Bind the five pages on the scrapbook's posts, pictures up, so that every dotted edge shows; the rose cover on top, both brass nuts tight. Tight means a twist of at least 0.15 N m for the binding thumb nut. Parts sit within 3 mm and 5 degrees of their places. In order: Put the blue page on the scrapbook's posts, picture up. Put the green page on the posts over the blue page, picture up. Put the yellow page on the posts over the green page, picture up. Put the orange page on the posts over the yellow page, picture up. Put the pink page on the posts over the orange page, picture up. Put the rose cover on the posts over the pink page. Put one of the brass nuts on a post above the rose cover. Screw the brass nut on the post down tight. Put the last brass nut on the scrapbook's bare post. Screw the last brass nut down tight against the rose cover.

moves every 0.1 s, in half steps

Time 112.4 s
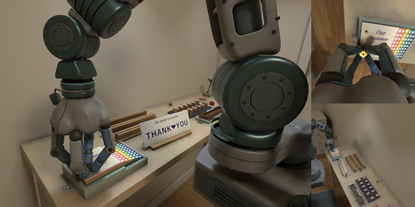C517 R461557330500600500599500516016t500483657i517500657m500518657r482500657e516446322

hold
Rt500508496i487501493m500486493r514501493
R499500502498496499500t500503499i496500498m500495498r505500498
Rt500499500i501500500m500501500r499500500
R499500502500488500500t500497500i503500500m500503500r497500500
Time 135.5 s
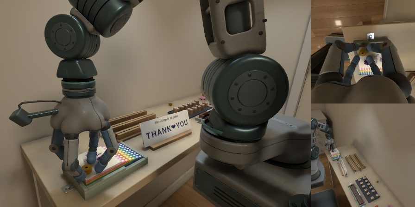C517 R461557331500600500494500600036t500472658i527500657m500527657r473500657e516445326

R502500501500396500500
R502500501500396500500
R500500500500396500500
R500500500500396500500
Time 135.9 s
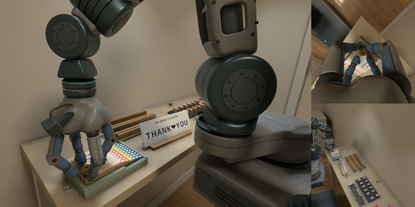C517 R461557330500600500426500567036t500472658i527500657m500527657r473500657e516445329

R500500500500396500500
R499500502500396500500
R499500502500396500500r498500501
R500500500500396500500r497500501e499500512
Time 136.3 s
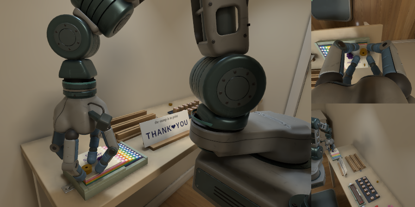C517 R461557331499600500400499496036t500472658i527500657m500527657r473500657e516445333

R500500500500396500500r499500500
R500500500500396500500
R499500502500398500500
R502500501500398500500
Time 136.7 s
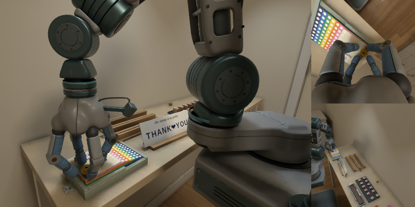C517 R461557331499600500424499434036t500472658i527500657m500527657r473500657e516445337

R501500498500396500500
R499502504500396500500
R499504504500396500500t500504500i495500500m500495500r505500500
R499502502500396500500
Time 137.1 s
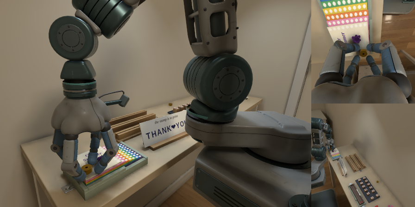C517 R461557331500600500501500400032t500475657i525500657m500525658r474500657e515445341

R500502500500404500500t500505500m500495500
R500502500500442500500t500505500i495500500m500495500r505500500
Rt500505500i495500500m500495500r505500500
R501500498500500500500t500505500m500495500r505500500
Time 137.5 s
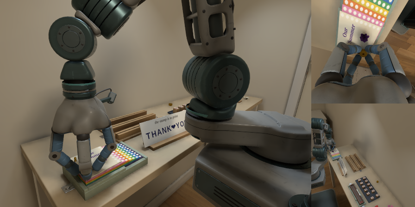C517 R461558331500600500536500407022t500481657i520500657m500521658r479500657e514445343

R502500501500512500500t500505500i495500500m500499500r505500500
R499500502500548500500t500501499i498500499m500498499r501500499e504498485
R500500500500588500500t500505497i492500496m500490495r508500496
R501500498500608500500t500508495i486500492m500482491r515500492
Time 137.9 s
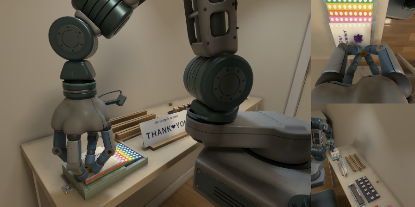C517 R461558331500600499492499400018t500483657i518500657m500519657r482500657e514445341

R500500500500610500500t500511494i482500490m500480489r518500490
R500500500500610500500i483500491m500481490
R500500500500612500500
R499498502500612500500
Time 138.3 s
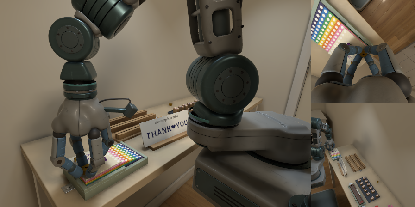C517 R461558331499600499422499438016t500484656i517500657m500518657r483500657e515445337

R499498502500612500500
R499500502500612500500
R499500502500612500500
R499498502500612500500
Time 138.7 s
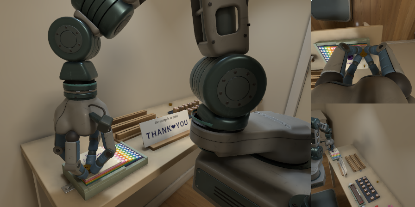C517 R461558330499600500401499515016t500484656i517500657m500518657r483500657e516445333

R499498502501612498500
R499500502501614498500
R499500502500614500500
R499500504500612500500e502502476
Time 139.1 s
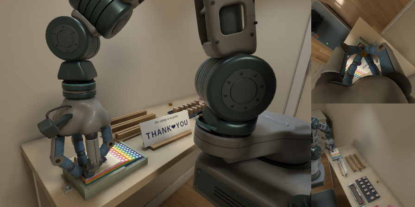C517 R461557330500600500445500583016t500483656i517500657m500518657r483500657e516445329

R499500504500612500500
R499500502502614501500
R501500504502614501500
R501500504500612500500
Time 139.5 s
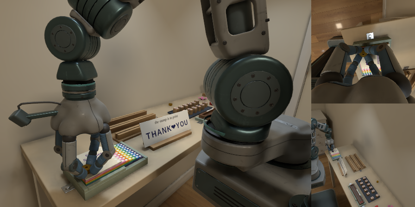C517 R461558330500600500524500597016t500483656i517500657m500518657r482500657e516446325

R501500504500612500500
R501500504500614500500
R501500502500614500500m500483491
R501498502500614500500
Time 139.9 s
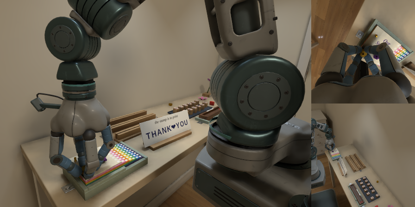C517 R461558330500600500587500549017t500483657i517500657m500518657r482500657e516446323

R501498502500608500500
R501500502501568498500
R501500502501526498500
R501500502500506500500
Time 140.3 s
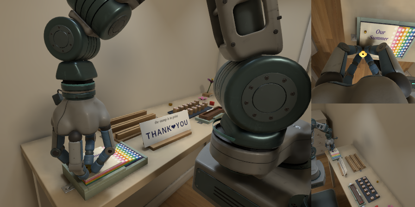C517 R461558330501600500599499511017t500482657i517500657m500518657r481500657e516447322

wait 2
Rt500508496i488500494m500487494r514500493
Rt500503499i496500498m500496498r505500498
Rt500499500i501500500m500501500r499500500
Rt500497500i503500500m500503500r497500500
Rt500495500i505500500m500505500r495500500
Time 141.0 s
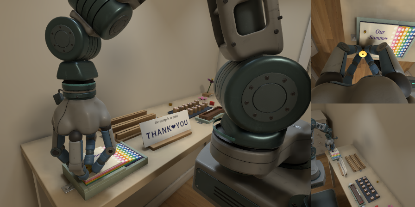C517 R461558331500600500599500510021t500480657i519500657m500520657r479500657e516447322

Rt500492500i509500500m500508500r492500500
Rt500493500
Rt500496500r496500500
R500498500500492500500r499500500
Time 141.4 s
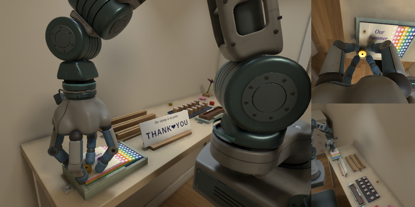C517 R461558331500600500599500510036t500472657i527500657m500527657r472500657e516447322

R500498500500456500500
R500498500500418500500
R498498499500398500500
R500500500500392500500
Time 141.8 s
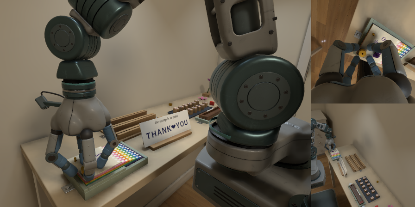C517 R461557331500600500582500557036t500472657i528500657m500528657r472500657e516446323

R500500500500390500500
R499500502500398500500
R501502502500436500500m500502501
hold
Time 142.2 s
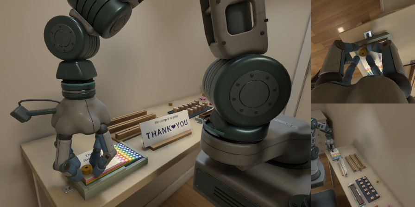C517 R461557331500600501528499596034t500472657i528500657m500525656r472500657e516446325

Rm500504502
Rt500504500i496500500m500498501r505500500
Rm500497501
Rt500504500m500496500r505500500
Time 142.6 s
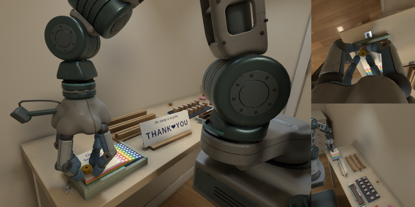C517 R461557331500600501527499596030t500475657i525500657m500524657r475500657e516446326

Rt500504500i496500500m500496500r505500500
Rt500504500i496500500m500495500r505500500
Rt500504500r505500500
Rt500504500i496500500m500496500r505500500
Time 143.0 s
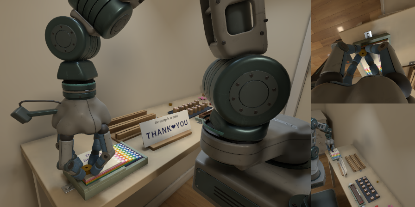C517 R461558331500600500527499596021t500479657i521500657m500519657r480500658e516446326

Rt500499500i496500500m500495500r501500500
Ri496500501m500499500
Rt500501499i500500499m500498499r503500499
Rt500507498i494500497m500492496r510500496
Rt500511496i487500493m500485492r517500492
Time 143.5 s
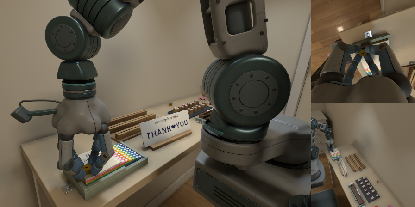C517 R461557331500600501527499596020t500479657i519500658m500518658r481500658e516446326

R498500499500506500500t500513494i482500490m500481489r520500489
R498500499500542500500i483500491
R500500500500582500500m500482490
R500498500500602500500
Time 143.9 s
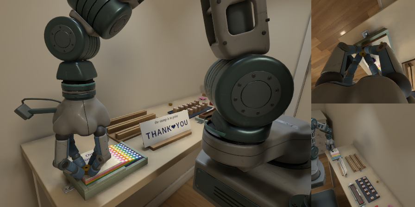C517 R461558330501600500555499584016t500482657i517500656m500516657r483500657e515446325

R500500500500608500500m500483491
R500500500500610500500
R498500501500604500500
R499500502500566500500
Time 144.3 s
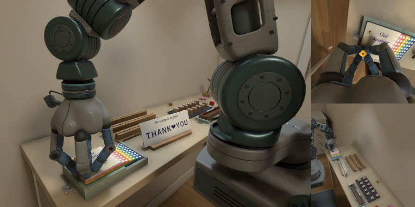C517 R461558330501600500595499530016t500482656i518500656m500517657r483500657e516446323

Rt500510496i486500493m500484492r517500492
Rt500511495i485500492m500482491r518500491
Rr519501490
R499500502t500508496i488500494m500486493r514500493
Rt500503499i496500498m500495498r505500498
Rt500499500i501500500m500501500r499500500
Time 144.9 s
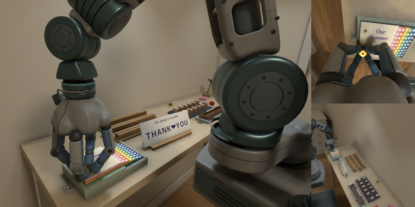C517 R461558330501600499599499512018t500481657i518500657m500518658r482500658e516447323

Rt500497500i503500500m500503500r497500500
Rt500495500i505500500m500505500r495500500
Rt500491500i509500500m500510499r491500499
Rt500494500i507500500r491500499
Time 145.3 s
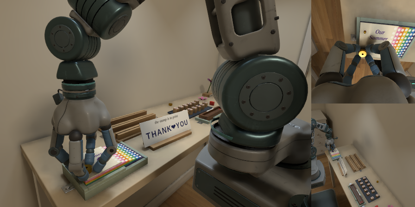C517 R461558331501600500599499511032t500474657i525500657m500524657r475500658e516447323

Ri504500501m500505500r495500500
R500498500r499500500
R500488500
R501474502500498500500t500497500i503500500m500503500r498500500
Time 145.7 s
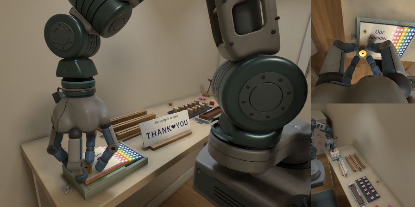C517 R461556331501600500599499511037t500472657i527500658m500528657r472500657e516446323

R506462510500490500500
R508456519500480500500i503500500e532492496
R511448530500468500500
R517442539500458500500
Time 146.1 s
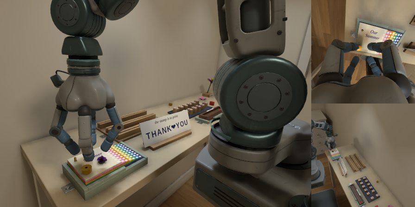C517 R463546335500600500596500529042t500470657i530500658m500531657r470500658e523445322

R522444559500450500500
R528454574500442500500
R533468585500438500500
R539480595500438500500
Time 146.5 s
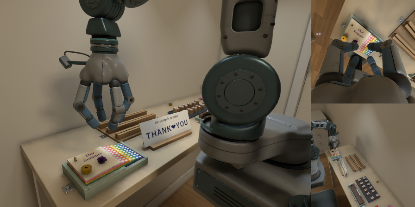C517 R468537349499600500579501562042t500470657i530500658m500531657r469500658e531443327

R541494604501440498500
R542504608501442498500
R543510613500444500500
R543512613502446501500
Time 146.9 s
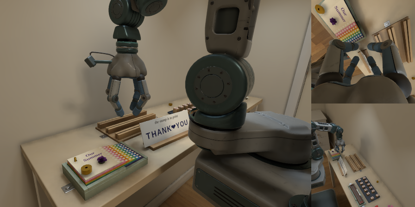C517 R478538375499600499541501591042t500470657i530500658m500531657r469500658e531443335

R545514613502446501500
R543514613500444500500
R543512613500444500500
R545512613502444499500
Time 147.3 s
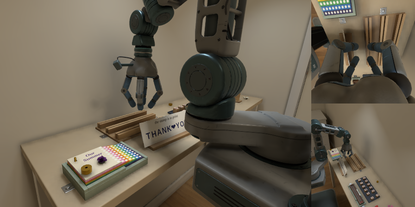C517 R488540400499600499501501600042t500470657i530500658m500531657r469500658e529443348

R545512613502444499500
R543514613502444501500
R543514613500446500500
R545512611500446500500
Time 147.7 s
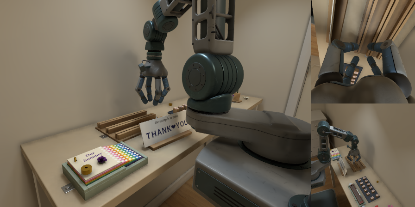C517 R497543424500600499462501592042t500470657i530500658m500531657r469500658e528444366

R545512613502444501500e498510586
R545512613502444501500
R543512611502446501500
R543514613502446501500
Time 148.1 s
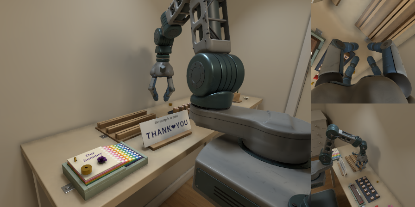C517 R507546448500600499428501569042t500470657i530500658m500531657r469500658e529447386

R545512613502444501500
R543512613502444501500
R543514613502446501500
R543514611502446501500
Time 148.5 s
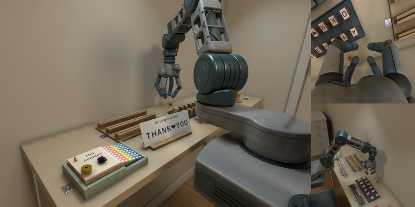C517 R516549472500600499406501535042t500470657i530500658m500531657r469500658e533453407

R540516601502450501500
R535520588502456501500
R527522571502466501500
R521520555502474501500
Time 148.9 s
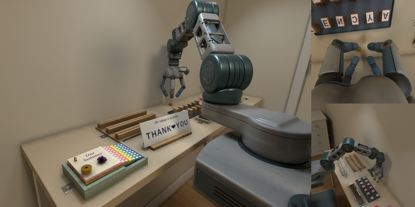C517 R523553490501600499400501506042t500470657i530500658m500531657r469500658e538462423

R513520537502482501500
R507518522502488501500
R501512511
hold
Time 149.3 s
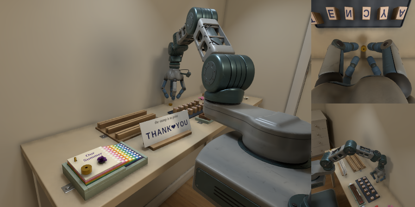C517 R525556494500600499400500498042t500470657i530500658m500531657r469500658e539467428

hold
hold
R496510501t500501500i497500499m500498499r503500499
R493522502500498500500t500504498i491500497m500492497r509500497
R491530504t500501500i497500499m500498499r503500499
